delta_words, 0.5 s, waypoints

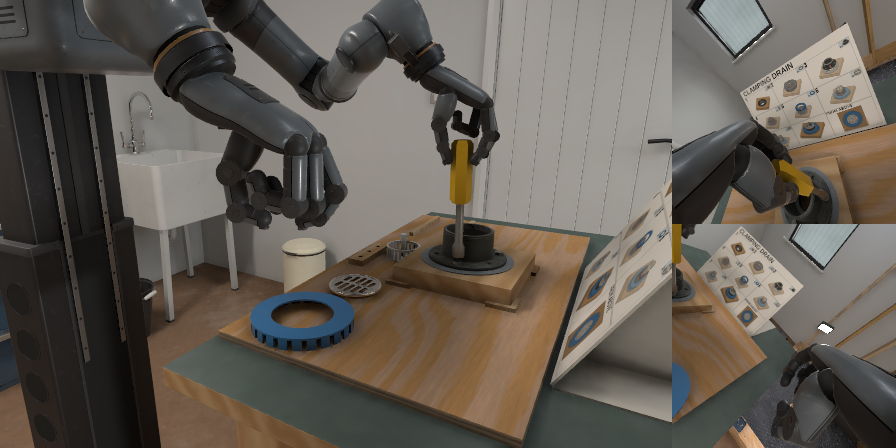R -48 115 389, 0 100 0, 96 0 -27, 9, tips 17 29 107, 25 64 109, 6 44 75, -13 40 67. L 192 90 708, 1 100 -1, -99 1 12, 23, tips 17 -26 124, 25 -65 124, 6 -65 125, -13 -41 59. Base. Camera 319, 0 27 96, 100 0 0

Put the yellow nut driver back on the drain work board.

R left 1 open 1t500500500i500500500m500500500r500499500 L left 18 up 54 away 89 cw 11 close 15t501490498i500502501m500506498r500499498 B500500500
